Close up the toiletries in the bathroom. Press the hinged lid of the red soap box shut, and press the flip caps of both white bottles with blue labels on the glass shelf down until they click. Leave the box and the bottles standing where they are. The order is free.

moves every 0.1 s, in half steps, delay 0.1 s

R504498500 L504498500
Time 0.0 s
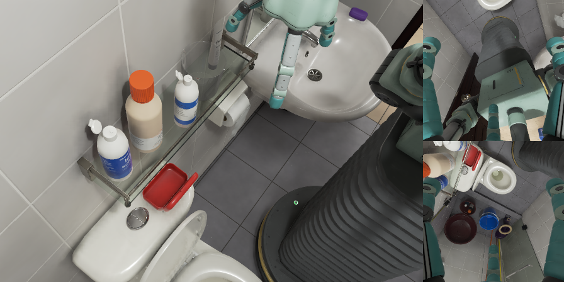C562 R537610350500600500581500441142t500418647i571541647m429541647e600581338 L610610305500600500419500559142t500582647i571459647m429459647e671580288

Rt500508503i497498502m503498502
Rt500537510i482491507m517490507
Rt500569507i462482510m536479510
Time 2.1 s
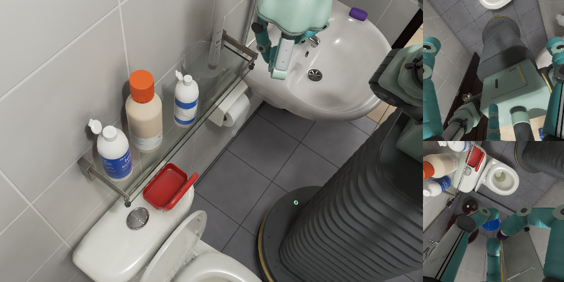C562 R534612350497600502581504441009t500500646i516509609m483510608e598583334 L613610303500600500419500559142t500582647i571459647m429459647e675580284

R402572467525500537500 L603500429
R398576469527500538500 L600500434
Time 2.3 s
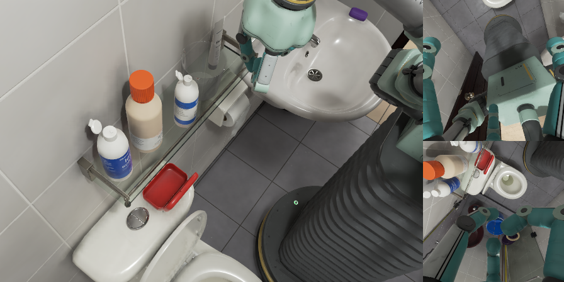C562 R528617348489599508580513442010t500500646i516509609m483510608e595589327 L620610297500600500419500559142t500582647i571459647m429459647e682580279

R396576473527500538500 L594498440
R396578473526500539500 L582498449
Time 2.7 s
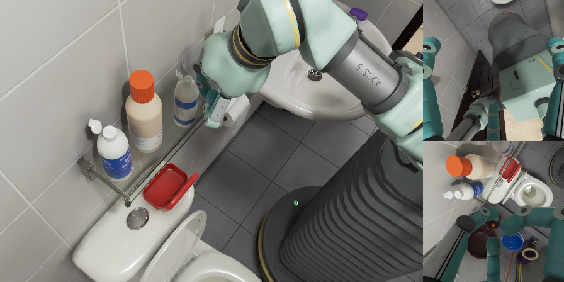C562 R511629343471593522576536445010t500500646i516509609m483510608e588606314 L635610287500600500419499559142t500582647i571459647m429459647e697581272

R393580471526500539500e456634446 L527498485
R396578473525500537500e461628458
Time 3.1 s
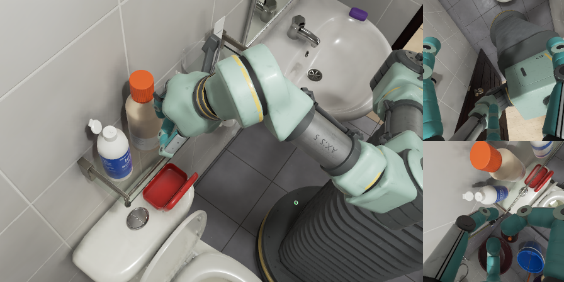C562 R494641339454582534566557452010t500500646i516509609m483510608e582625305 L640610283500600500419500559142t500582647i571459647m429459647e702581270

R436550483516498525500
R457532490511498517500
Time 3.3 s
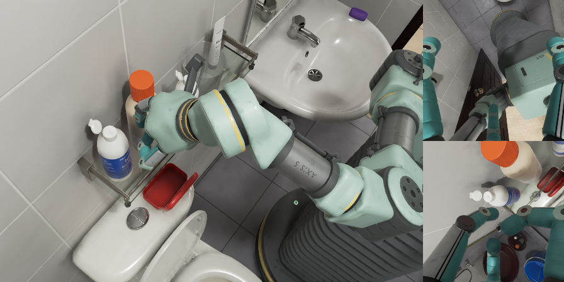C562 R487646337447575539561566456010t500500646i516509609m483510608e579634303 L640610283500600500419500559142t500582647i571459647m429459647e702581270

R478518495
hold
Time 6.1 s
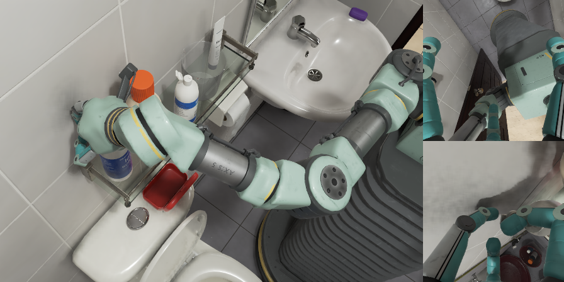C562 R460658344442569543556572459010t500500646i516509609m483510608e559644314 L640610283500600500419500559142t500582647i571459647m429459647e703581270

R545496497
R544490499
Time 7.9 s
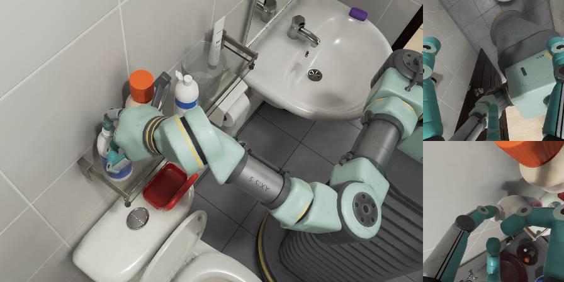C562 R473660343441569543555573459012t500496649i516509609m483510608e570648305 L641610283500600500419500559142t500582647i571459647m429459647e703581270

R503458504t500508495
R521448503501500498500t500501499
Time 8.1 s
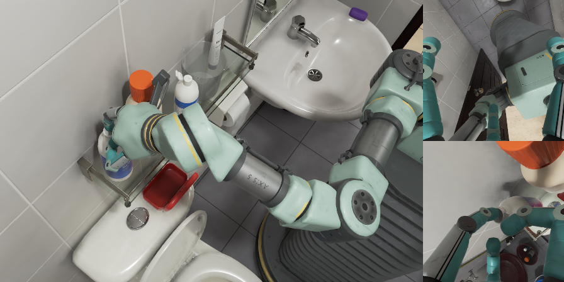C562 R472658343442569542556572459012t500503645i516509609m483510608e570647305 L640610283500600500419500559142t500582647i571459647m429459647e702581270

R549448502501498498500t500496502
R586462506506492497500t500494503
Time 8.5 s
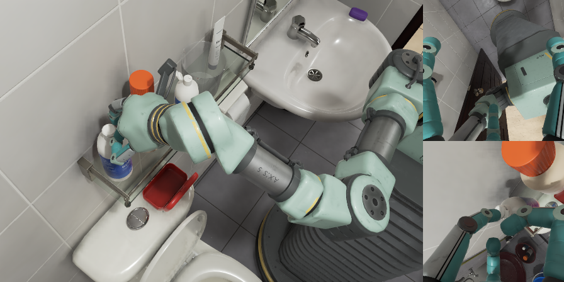C562 R477652343442569542557572460011t500502645i516509609m483510608e573642304 L640610283500600500419500559142t500582647i571459647m429459647e703581270

R628502570512486491500
R619506595515486490500
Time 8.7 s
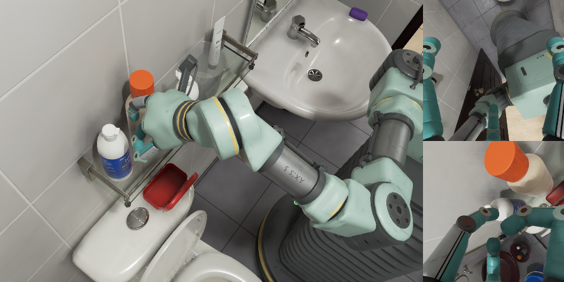C562 R487651345441569542560572464010t500500646i516509609m483510608e581640300 L640610283500600500419500559142t500582647i571459647m429459647e703581270

R611510609515486490500e547496485
R603510607513488489500e525514488
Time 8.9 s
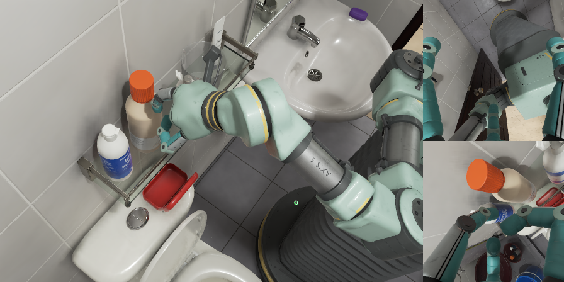C562 R496651351441569542562572469010t500500646i516509609m483510608e588639298 L641610283500600500419500559142t500582647i571459647m429459647e703581270

R596508596512488491500e504528493
R582506575509490491500e494534494
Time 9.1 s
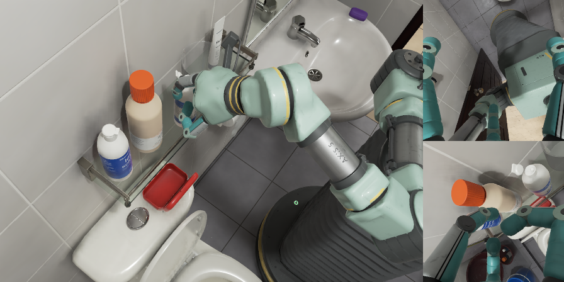C562 R504652359441569542565571474010t500500646i516509609m483510608e591638297 L641610283500600500419500559142t500582647i571459647m429459647e703581270

R568504555507492495500e493530496
R544502536e495522497
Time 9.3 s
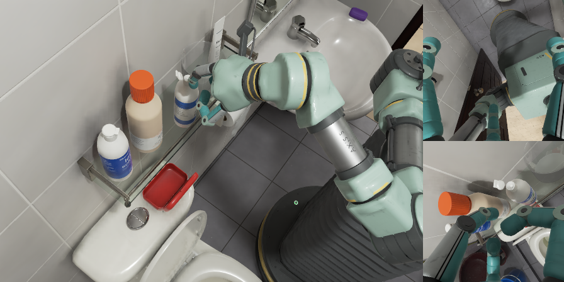C562 R511653365442569542568570478010t500500646i516509609m483510608e591640296 L640610283500600500419500559142t500582647i571459647m429459647e702581270

Re496514498
hold
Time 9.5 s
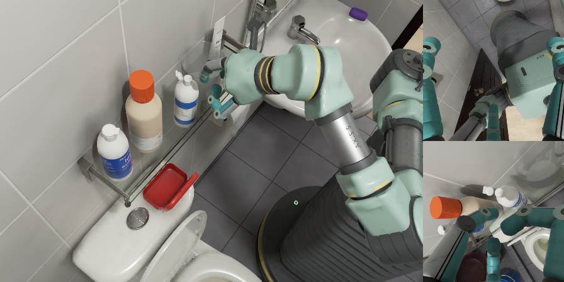C562 R515653369442569542569570481010t500500646i516509609m483510608e590642296 L640610283500600500419500559142t500582647i571459647m429459647e702581270

R504498505501500498500
hold
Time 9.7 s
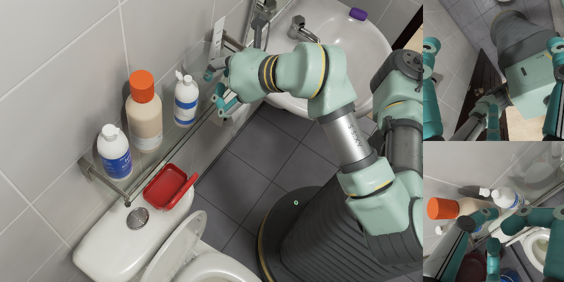C562 R517653369442569542569570481010t500500646i516509609m483510608e590643296 L640610283500600500419500559142t500582647i571459647m429459647e702581270

hold
R486500508e477514505
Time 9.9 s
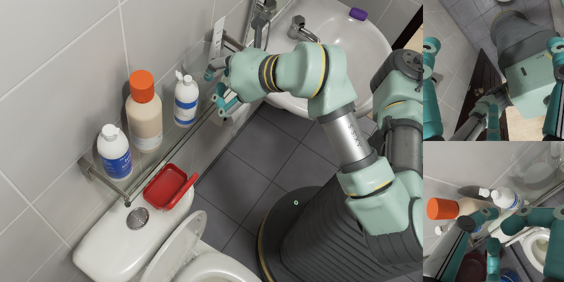C562 R517653370442570542569570481010t500500646i516509609m483510608e590643296 L640610283500600500419500559142t500582647i571459647m429459647e703581270

R471500516e452526513
R452504526e432530520
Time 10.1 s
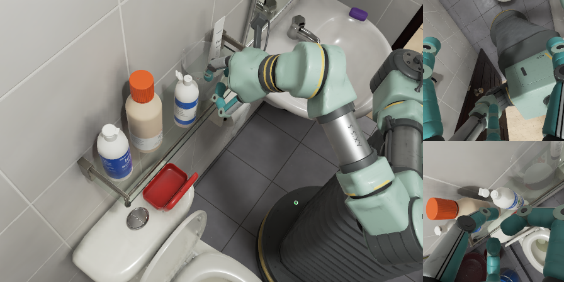C562 R516653370442570542570569481010t500500646i516509609m483510608e590643296 L640610283500600500419500559142t500582647i571459647m429459647e702581270

R439506533
R430508537
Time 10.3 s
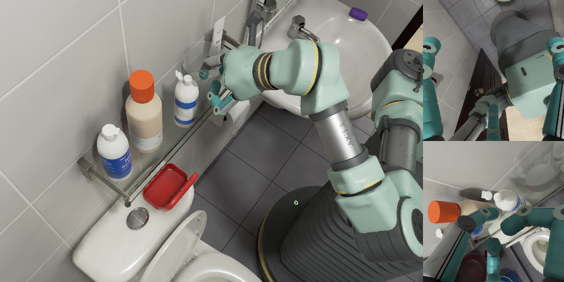C562 R513653371442570543570569481010t500500646i516509609m483510608e585645298 L641610283500600500419500559142t500582647i571459647m429459647e703581270

R430508537
R435512526500498500500
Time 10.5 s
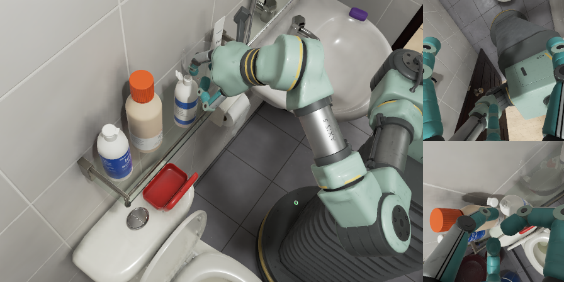C562 R508654373442570543570569481010t500500646i516509609m483510608e579646300 L640610283500600500419500559142t500582647i571459647m429459647e703581270

R446516511
R461526501
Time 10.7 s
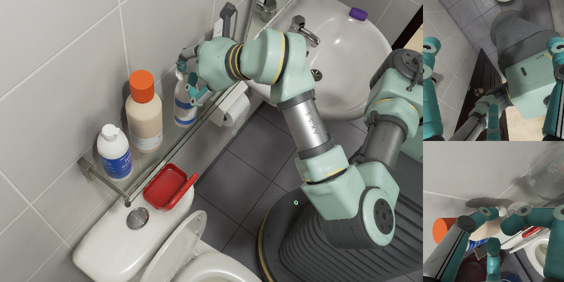C562 R503655376443570543570569481010t500500646i516509609m483510608e574646302 L640610283500600500419500559142t500582647i571459647m429459647e703581270

R476534498
R494534499
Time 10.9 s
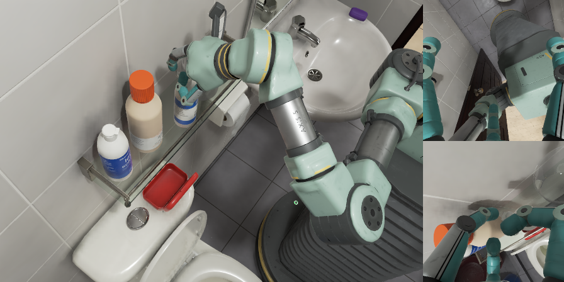C562 R499657376442570542570569482010t500500646i516509609m483510608e571648304 L640610283500600500419500559142t500582647i571459647m429459647e703581270

R510526503
R520514504
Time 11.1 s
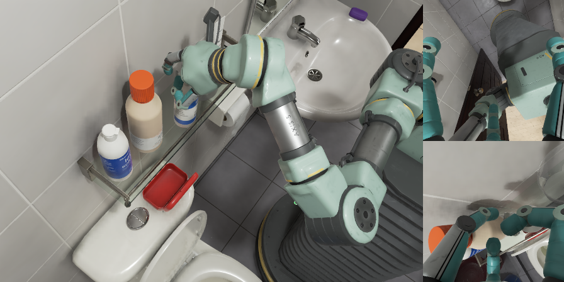C562 R497660376442570542570569482010t500500646i516509609m483510608e571651304 L640610283500600500419500559142t500582647i571459647m429459647e703581270

R528504506
R531496506
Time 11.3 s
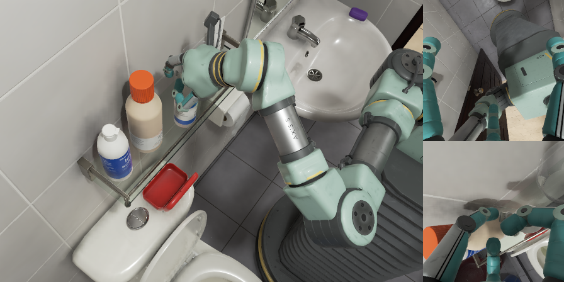C562 R498662376442570542570569482010t500500646i516509609m483510608e571652303 L640610283500600500419500559142t500582647i571459647m429459647e703581270

R531488506
R533486507
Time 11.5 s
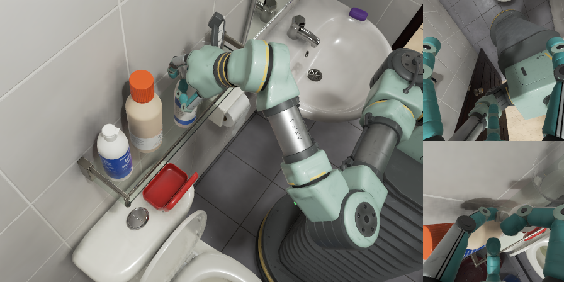C562 R500662377442570542570569482010t500500646i516509609m483510608e572652303 L640610283500600500419500559142t500582647i571459647m429459647e703581270

R533488507
R535492508
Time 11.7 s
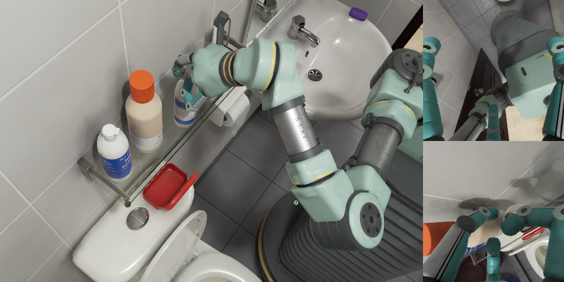C562 R502661377442570542570569482010t500500646i516509609m483510608e573651302 L640610283500600500419500559142t500582647i571459647m429459647e703581270

R533498507
R524506506
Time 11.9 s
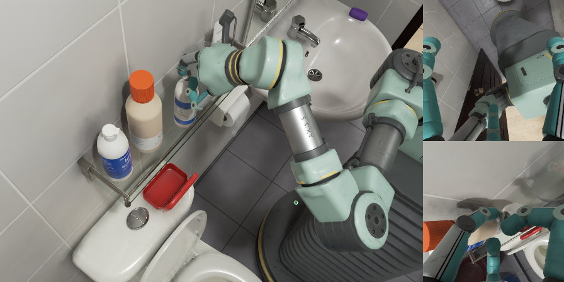C562 R505661377442570542570569482010t500500646i516509609m483510608e575650302 L640610283500600500419500559142t500582647i571459647m429459647e703581270

R514516503
hold
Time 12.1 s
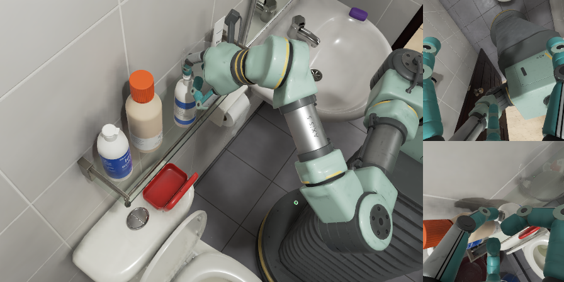C562 R507661378442570542570569482010t500500646i516509609m483510608e576650301 L640610283500600500419500559142t500582647i571459647m429459647e703581270

R504510502
R501508503
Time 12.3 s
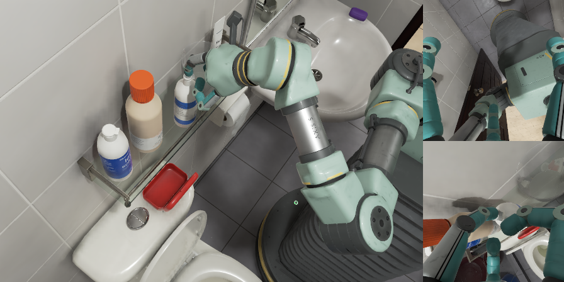C562 R508662378442569542569570482011t500498647i516509609m483510608e576651301 L641610283500600500419500559142t500582647i571459647m429459647e703581270

Rt500503499
hold
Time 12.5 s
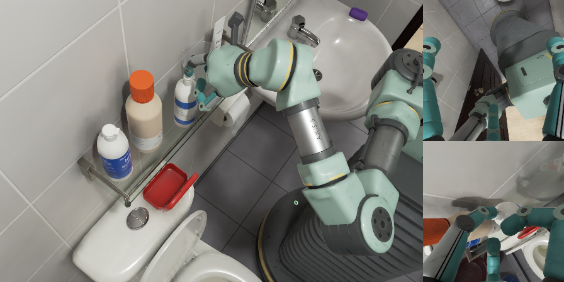C562 R508662377441569542569570482011t500497648i516509609m483510608e576651301 L641610283500600500419500559142t500582647i571459647m429459647e702581270

Rt500504499
R498506504t500505498
R498494504
R498480504t500506497
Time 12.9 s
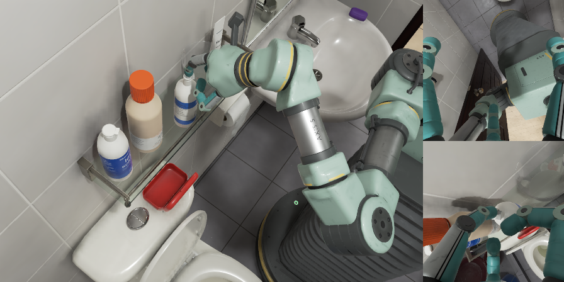C562 R508662377441569542569570482011t500498648i516509609m483510608e577651300 L641610283500600500419500559142t500582647i571459647m429459647e702581270

R497466505
R502452501
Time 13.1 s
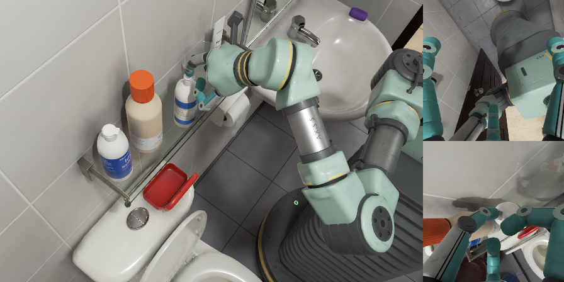C562 R508661378442570542570569482011t500502646i516509609m483510608e576651301 L640610283500600500419500559142t500582647i571459647m429459647e702581270

R517450489t500498501
R537454470499502502500
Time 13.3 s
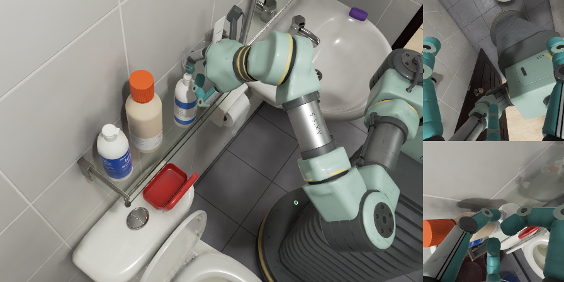C562 R507657378442570542570569482012t500503645i516509609m483510608e576648301 L640610283500600500419500559142t500582647i571459647m429459647e702581270

R562478445498504504500e560530469
R580508425497506505500e569586462
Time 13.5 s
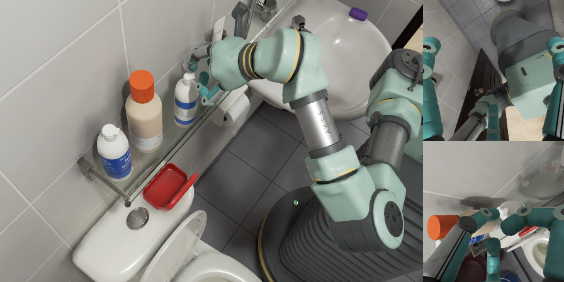C562 R510654375442570542570569481010t500501646i516509609m483510608e578645300 L640610283500600500419500559142t500582647i571459647m429459647e702581270

R576554419496506507500t500499500e557644472
R559592425496506507500e541688488
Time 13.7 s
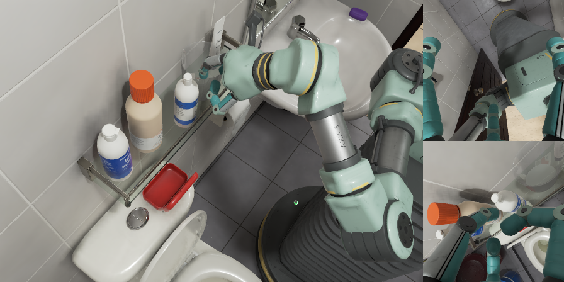C562 R516655369442569543568570480010t500501647i516509609m483510608e583649298 L641610283500600500419500559142t500582647i571459647m429459647e703581270

R538622439494508506500e523716512
R521640454494508506500e509730542
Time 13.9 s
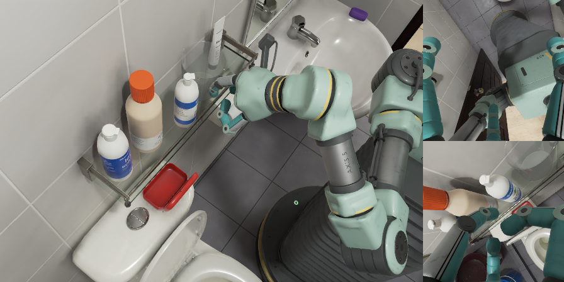C562 R521661363441568543566572478010t500500646i516509609m483510608e587661295 L641610283500600500419500559142t500582647i571459647m429459647e702581270

R509648464494506506500e504732568
R500652470494506506500e504728593
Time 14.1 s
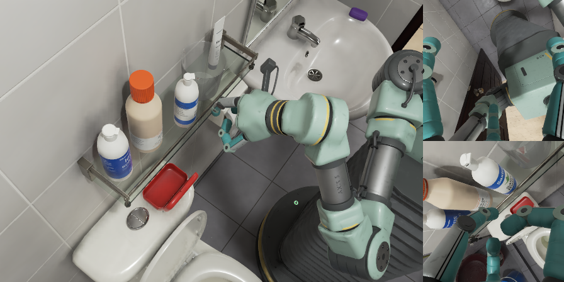C562 R522672359441568544564572476010t500500646i516509609m483510608e589678297 L640610283500600500419500559142t500582647i571459647m429459647e702581270

R497652473494506506500e518708605
R496652475494506506500e534686612
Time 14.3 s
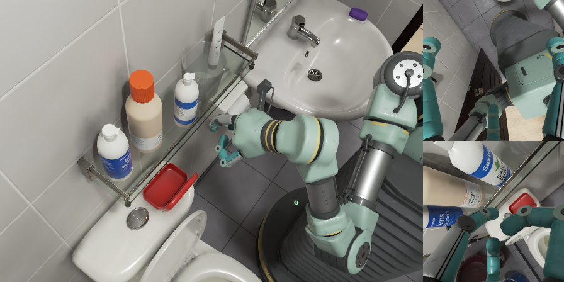C562 R522684357440567544563573474010t500500646i516509609m483510608e589696303 L640610283500600500419500559142t500582647i571459647m429459647e703581270

R496652475494506506500e546664616
R497652476494506506500e548646624
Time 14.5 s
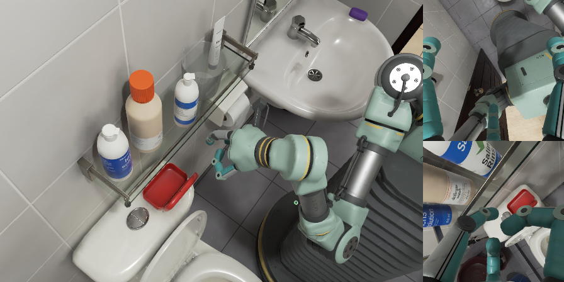C562 R521695355440566544561574472010t500500646i516509609m483510608e591711311 L640610283500600500419500559142t500582647i571459647m429459647e703581270

R497652476494506506500
R496650475494506506500
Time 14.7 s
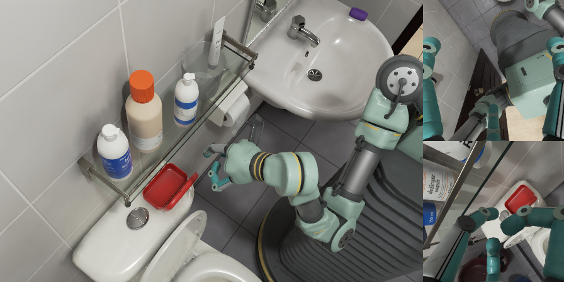C562 R521707353439566545559575470010t500500646i516509609m483510608e595723320 L640610283500600500419500559142t500582647i571459647m429459647e703581270

R496650475493506505500
R495650477493506505500e526578631
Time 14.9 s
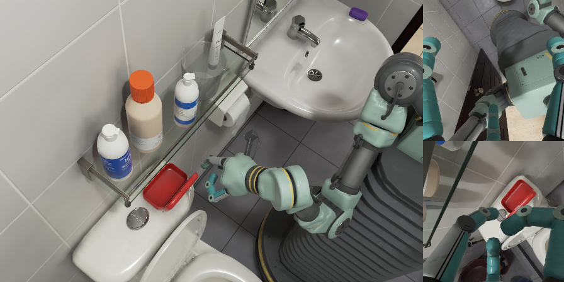C562 R520718351439565545557576468010t500500646i516509609m483510608e598733330 L640610283500600500419500559142t500582647i571459647m429459647e702581270

R496644477493506505500
R497632480494506506500
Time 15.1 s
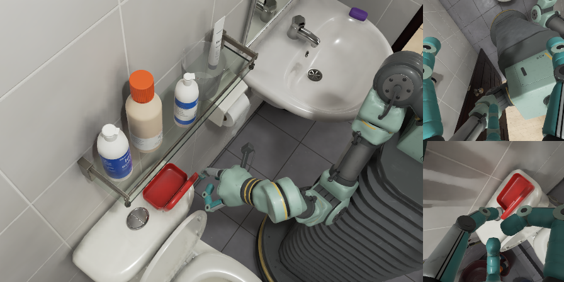C562 R520730349439565545555576466010t500500646i516509609m483510608e601739341 L640610283500600500419500559142t500582647i571459647m429459647e702581270

R500610484
R500584488
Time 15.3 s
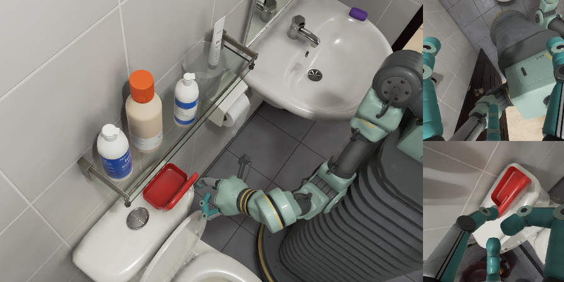C562 R519740347438564546553577464010t500500646i516509609m483510608e602743350 L640610283500600500419500559142t500582647i571459647m429459647e702581270

R501552494497502501500
R501526498
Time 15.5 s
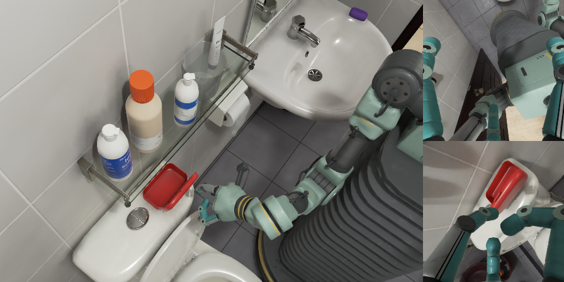C562 R519747346438564546552577463010t500500646i516509609m483510608e602746356 L640610283500600500419500559142t500582647i571459647m429459647e702581270

hold
hold
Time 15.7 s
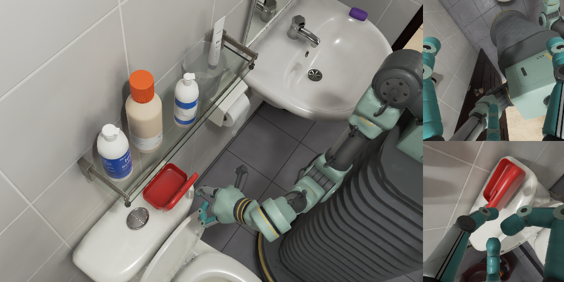C562 R519749346438564546552577463010t500500646i516509609m483510608e602746358 L640610283500600500419500559142t500582647i571459647m429459647e702581270

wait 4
R500496500
hold
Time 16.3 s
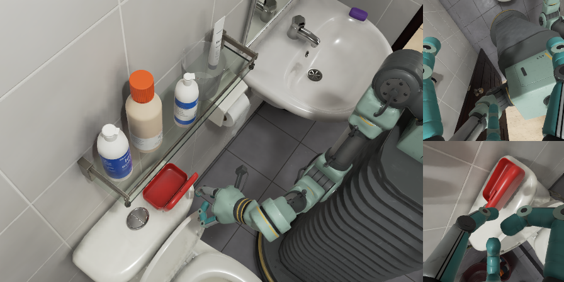C562 R519749346439564546552577462010t500500646i516509609m483510608e601746358 L640610283500600500419500559142t500582647i571459647m429459647e702581270

hold
R500496500
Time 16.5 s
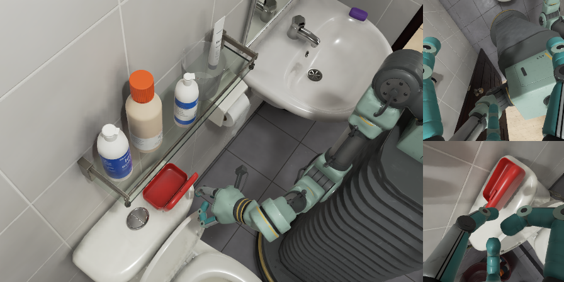C562 R519749345439564546552577462010t500500646i516509609m483510608e601746358 L640610283500600500419500559142t500582647i571459647m429459647e702581270

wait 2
R499516506
R495538509
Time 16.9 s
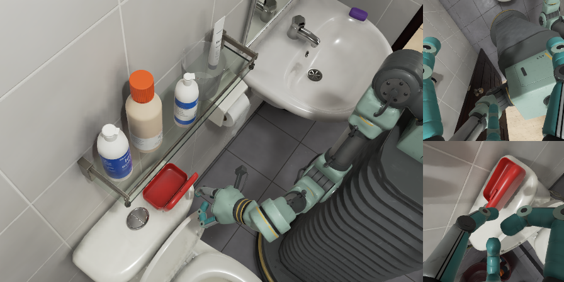C562 R519749345439564546552577462010t500500646i516509609m483510608e601746358 L640610283500600500419500559142t500582647i571459647m429459647e702581270

R490566515499500502500
R482582520
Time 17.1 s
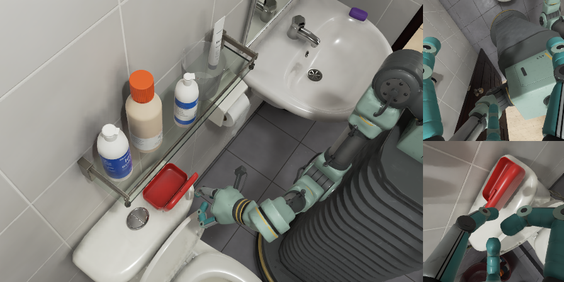C562 R519751346438564546552577462010t500500646i516509609m483510608e601746360 L640610283500600500419500559142t500582647i571459647m429459647e702581270

R475588525
R468578528
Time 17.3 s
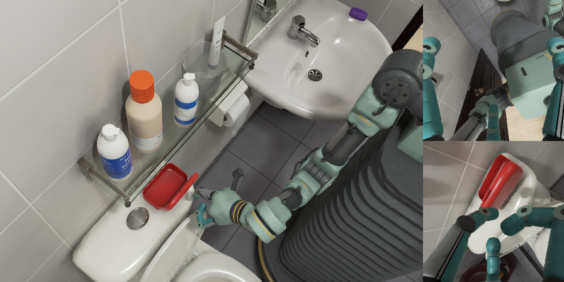C562 R517756347438564546552577462010t500500646i516509609m483510608e599747365 L640610283500600500419500559142t500582647i571459647m429459647e702581270

R462546532496498498500
R458512534
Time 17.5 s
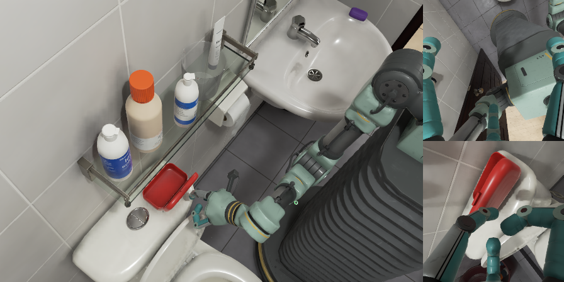C562 R515763349438564546551577462010t500500646i516509609m483510608e596748371 L640610283500600500419500559142t500582647i571459647m429459647e702581270

R453488536496498495500
R453480536496500495500
